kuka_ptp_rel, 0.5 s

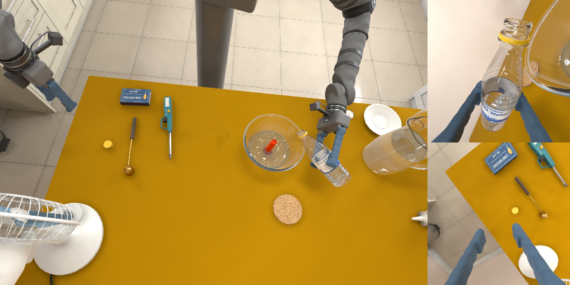R joints 106 46 -110 92 -109 97 -156, 568 -282 986, 0 0 -100, 19 98 0, 56. L joints -42 44 20 112 -131 -5 -72, 460 512 880, 99 -2 -14, -14 -29 -95, 55. Camera 795 221 1585, -38 -8 -92, -31 95 5

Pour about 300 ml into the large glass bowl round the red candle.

L: PTP_REL {A1 5.06, A2 -0.59, A3 3.77, A4 3.05, A5 3.22, A6 19.24, A7 5.83}
L: GRIP(51.2)
